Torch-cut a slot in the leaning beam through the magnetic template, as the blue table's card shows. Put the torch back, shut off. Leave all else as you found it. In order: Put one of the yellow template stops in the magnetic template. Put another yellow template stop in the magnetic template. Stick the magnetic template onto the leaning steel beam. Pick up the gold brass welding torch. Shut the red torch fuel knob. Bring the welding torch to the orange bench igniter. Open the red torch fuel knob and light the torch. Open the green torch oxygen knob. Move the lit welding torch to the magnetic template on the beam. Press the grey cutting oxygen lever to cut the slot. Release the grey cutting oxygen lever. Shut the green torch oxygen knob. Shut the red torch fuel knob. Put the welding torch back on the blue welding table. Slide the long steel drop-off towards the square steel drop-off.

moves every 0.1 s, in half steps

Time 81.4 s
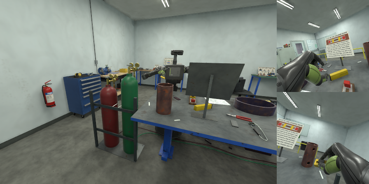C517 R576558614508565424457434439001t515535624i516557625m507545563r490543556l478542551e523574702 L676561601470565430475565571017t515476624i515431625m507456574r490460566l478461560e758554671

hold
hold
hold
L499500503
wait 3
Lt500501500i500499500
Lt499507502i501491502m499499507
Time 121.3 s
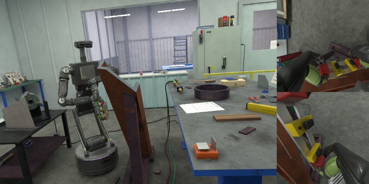C513 R402661699568571520472550418034t515522624i523571625m506571625r490543556l478542551e302613702 L406619671561575526529449581034t515478624i523429625m506428625r490457556l478458551e433554732

R513538522508514490500 L480544504508516490500e469556497
R510530518507512492500 L484536503507512492500e473548500
R507522515505508495500 L489526504505508495500e478538501
R504510509503504497500 L495512503
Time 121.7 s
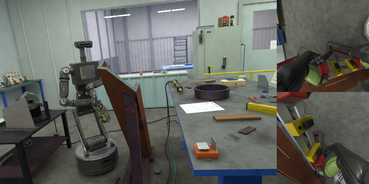C513 R405669703575564517467558426034t516522624i523571625m506571625r490543556l478542551e303615707 L403629671569568524533441573034t515478624i523429625m506428625r490457556l478458551e427564731

hold
Rt500527492m500486495
hold
R505496503 L502494502
R527492502 L525490503498500500500e517512511
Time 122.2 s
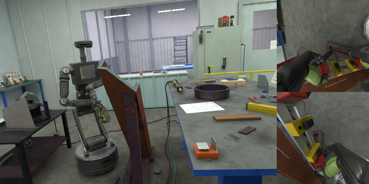C513 R405670703575564517466559426034t516522624i523571625m506571625r490543556l478542551e303615708 L403630672569568524534440573034t515478624i523429625m506428625r490457556l478458551e427565732

R551488501498500500500 L552486503e535514521
R568486504497498503500 L568486504498498500500
R570486503 L570484503496498501500
R566486500 L566486500
